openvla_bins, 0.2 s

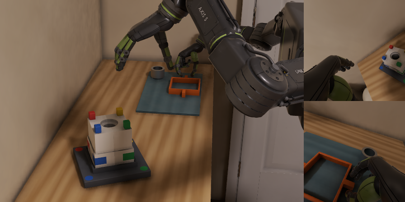R 149 -118 2046, -4 100 1, -99 -4 12, 31, tips 15 24 124, 24 70 125, 6 69 125, -10 40 67, -21 39 59. L -15 -88 1137, 0 90 43, 99 5 -10, 96, tips 15 12 123, 21 -106 124, 4 -106 125, -13 -107 122, -28 -104 102. Base. Camera 823, 0 -90 -43

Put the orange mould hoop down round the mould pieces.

127 136 128 128 128 128 65 128 130 129 128 125 127 128 124 128 128 128 128 128 128 128 128 128 128 128 128 128 255 128 128 128 128 128 128 128 128 128 128 128 128 128 128 128 128 128 128
